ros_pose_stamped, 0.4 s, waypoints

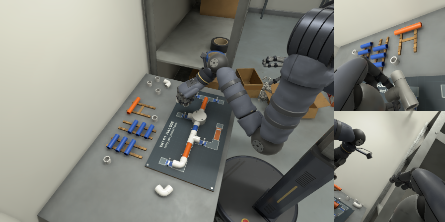R 259 -102 152, 61 61 -50, 36 35 86, 96, tips 15 -12 123, 21 106 124, 4 106 125, -13 107 122, -28 104 102. L 395 290 107, 2 -1 -100, -47 -88 0, 11, tips 15 -28 124, 15 -62 125, 6 -45 63, -10 -43 56, -22 -42 51. Camera -36 718 700, 54 -41 -73, -61 -79 -1
right_pose: {position: {x: 0.2589, y: -0.1019, z: 0.1516}, orientation: {x: 0.333, y: 0.800, z: 0.460, w: 0.192}}
right_gripper: {position: 0.0960}
right_thumb: {thumb_x: 0.0150, thumb_y: -0.0121, thumb_z: 0.1231}
right_index: {index_x: 0.0211, index_y: 0.1057, index_z: 0.1242}
right_middle: {middle_x: 0.0040, middle_y: 0.1064, middle_z: 0.1253}
right_ring: {ring_x: -0.0125, ring_y: 0.1067, ring_z: 0.1216}
right_little: {little_x: -0.0281, little_y: 0.1044, little_z: 0.1022}
left_pose: {position: {x: 0.3953, y: 0.2902, z: 0.1067}, orientation: {x: 0.970, y: -0.244, z: 0.009, w: 0.000}}
left_gripper: {position: 0.0109}
left_thumb: {thumb_x: 0.0151, thumb_y: -0.0276, thumb_z: 0.1242}
left_index: {index_x: 0.0152, index_y: -0.0623, index_z: 0.1253}
left_middle: {middle_x: 0.0064, middle_y: -0.0448, middle_z: 0.0631}
left_ring: {ring_x: -0.0104, ring_y: -0.0431, ring_z: 0.0559}
left_little: {little_x: -0.0221, little_y: -0.0416, little_z: 0.0509}

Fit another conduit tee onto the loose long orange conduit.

right_pose: {position: {x: 0.2587, y: -0.1018, z: 0.1516}, orientation: {x: 0.334, y: 0.800, z: 0.460, w: 0.193}}
right_thumb: {thumb_x: 0.0149, thumb_y: -0.0120, thumb_z: 0.1231}
right_index: {index_x: 0.0211, index_y: 0.1056, index_z: 0.1243}
right_middle: {middle_x: 0.0039, middle_y: 0.1063, middle_z: 0.1253}
right_ring: {ring_x: -0.0126, ring_y: 0.1067, ring_z: 0.1216}
right_little: {little_x: -0.0282, little_y: 0.1043, little_z: 0.1022}
left_pose: {position: {x: 0.4154, y: 0.1469, z: 0.0900}, orientation: {x: 0.891, y: -0.454, z: 0.012, w: 0.005}}
left_gripper: {position: 0.0000}
left_thumb: {thumb_x: 0.0166, thumb_y: -0.0456, thumb_z: 0.1191}
left_index: {index_x: 0.0176, index_y: -0.0454, index_z: 0.1195}
left_middle: {middle_x: 0.0063, middle_y: -0.0448, middle_z: 0.0631}
left_ring: {ring_x: -0.0107, ring_y: -0.0427, ring_z: 0.0555}
left_little: {little_x: -0.0214, little_y: -0.0407, little_z: 0.0516}
